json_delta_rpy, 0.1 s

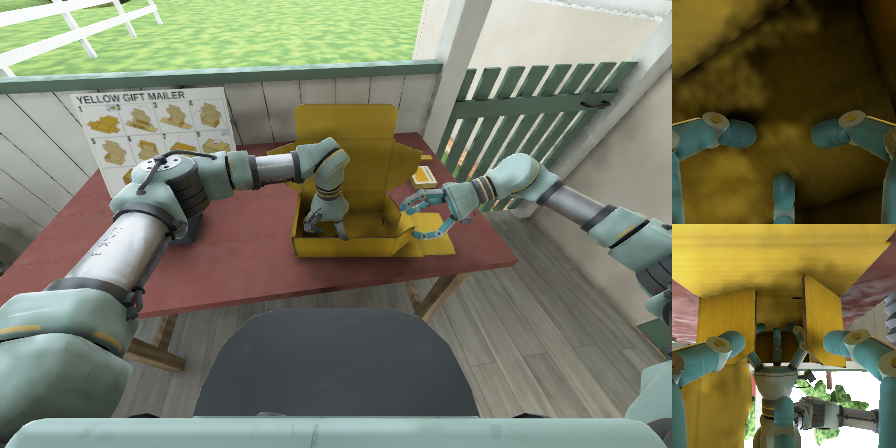R 498 -192 83, -1 84 -54, -87 27 42, 71, tips 0 -44 146, 38 22 147, -37 22 146. L 513 15 2, 1 -2 -100, -1 100 -2, 47, tips 0 31 132, 27 -16 132, -28 -16 133. Base. Head 0 49. Camera 98 2 513, 66 0 -75, 0 -100 0

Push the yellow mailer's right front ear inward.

{"right": {"position": {"x": 3.6, "y": 7.9, "z": -0.4}, "rotation": {"roll": 0.1, "pitch": 0.1, "yaw": -0.2}, "grip": 0.51}, "left": {"grip": 0.35}}
